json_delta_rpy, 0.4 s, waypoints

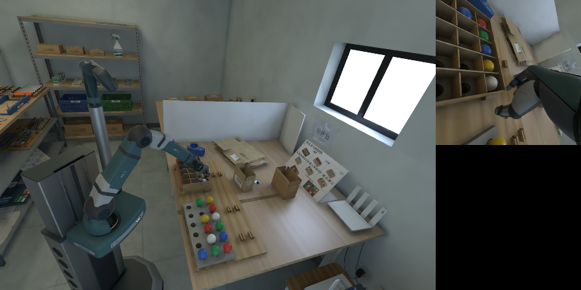R 310 542 883, 20 -3 -98, 17 99 0, 30, tips 15 16 125, 15 78 126, 6 43 74. Base. Camera 692 -426 1761, -27 82 -51, 93 37 10

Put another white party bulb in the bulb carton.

{"arm": {"position": {"x": 77.3, "y": -128.2, "z": -1.8}, "rotation": {"roll": 1.0, "pitch": 4.4, "yaw": -19.7}, "grip": 0.32, "thumb": {"thumb_x": 0.1, "thumb_y": -1.0, "thumb_z": 0.0}, "index": {"index_x": 0.0, "index_y": 0.5, "index_z": 0.0}, "middle": {"middle_x": 0.0, "middle_y": -0.1, "middle_z": -0.3}}, "base": {"forward": -0.2, "left": 0.0, "turn_left": 0.0}}
